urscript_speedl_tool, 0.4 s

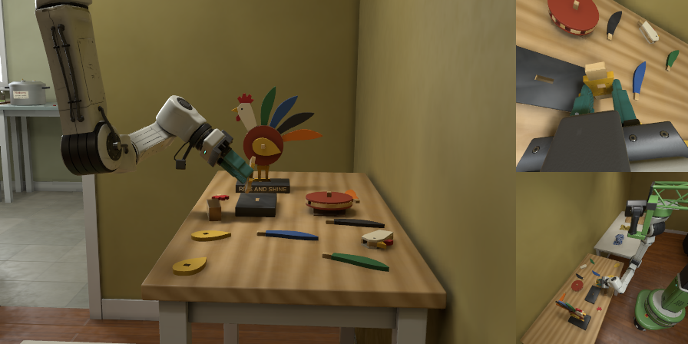R -31 266 1342, 75 63 -18, 22 -50 -84, 30. Base. Camera 1175, 0 19 98, 100 0 0

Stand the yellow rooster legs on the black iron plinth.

speedl(in_tool([0.050, -0.097, -0.014, 0.08, 0.20, 0.68]), a=5)
rq_move(255)
set_base([0.000, 0.000, 0.000])
